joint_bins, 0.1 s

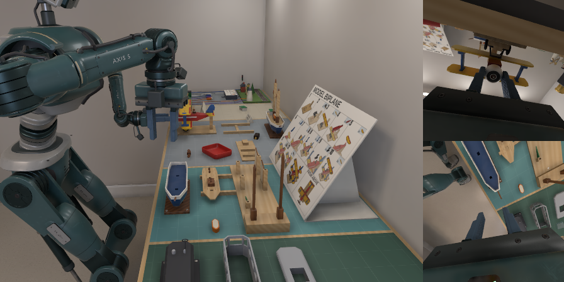R joints 96 77 -84 116 98 -101 -33, 372 -355 233, -2 1 -100, 95 -30 -3, 40. L joints 44 80 -120 118 -78 -80 -37, 351 364 69, 100 -2 0, 2 100 0, 36. Torso joints 380. Base. Camera 430 -1140 500, 7 94 -34, 100 -8 -2

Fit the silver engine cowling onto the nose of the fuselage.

128 128 128 128 128 128 128 94 128 128 129 128 129 129 128 67 128 128 128 128
